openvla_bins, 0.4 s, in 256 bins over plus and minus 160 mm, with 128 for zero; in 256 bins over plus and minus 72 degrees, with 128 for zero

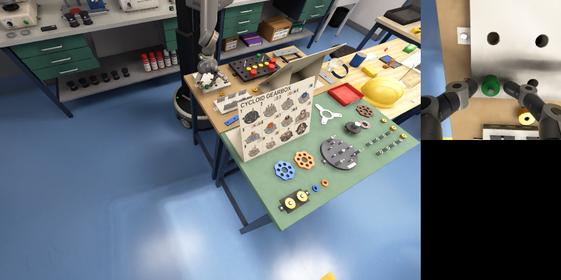R -21 -337 1071, -5 54 84, 89 -35 27, 35, tips 0 -30 176, 30 124 157, 0 28 178, -30 125 157. Base. Camera 1588, 4 -54 -84

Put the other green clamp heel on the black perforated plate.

128 128 128 128 128 128 35 128 133 128 128 128 128 128 122 128 128 128 128 128 128 128
